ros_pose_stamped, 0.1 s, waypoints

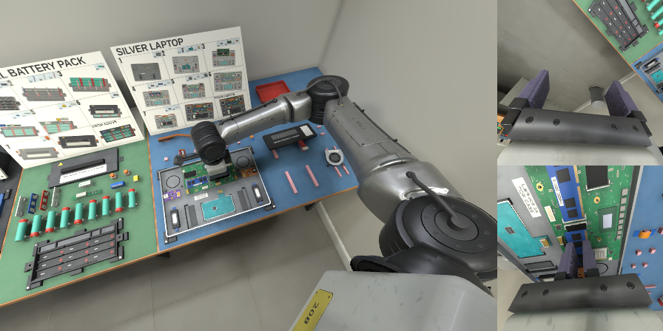R 466 -188 47, 0 -1 -100, 86 -50 0, 12. L 511 404 334, 0 0 -100, 0 -100 0, 94. Base. Head -48 62. Camera 203 -47 613, 31 -35 -88, -74 -67 0
right_pose: {position: {x: 0.4660, y: -0.1877, z: 0.0474}, orientation: {x: 0.867, y: 0.499, z: -0.002, w: 0.002}}
right_gripper: {position: 0.0124}
left_pose: {position: {x: 0.5113, y: 0.4036, z: 0.3342}, orientation: {x: -1.000, y: 0.000, z: 0.000, w: 0.000}}
left_gripper: {position: 0.0940}
base: {forward: 0.0000, left: 0.0000, turn_left: 0.000}
head: {pan: -0.838, tilt: 1.081}

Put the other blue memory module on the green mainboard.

right_pose: {position: {x: 0.4655, y: -0.1870, z: 0.0440}, orientation: {x: 0.867, y: 0.499, z: -0.002, w: 0.001}}
right_gripper: {position: 0.0104}
left_pose: {position: {x: 0.5113, y: 0.4032, z: 0.3338}, orientation: {x: -1.000, y: 0.000, z: 0.000, w: -0.001}}
base: {forward: 0.0002, left: 0.0003, turn_left: 0.000}
head: {pan: -0.826, tilt: 1.080}
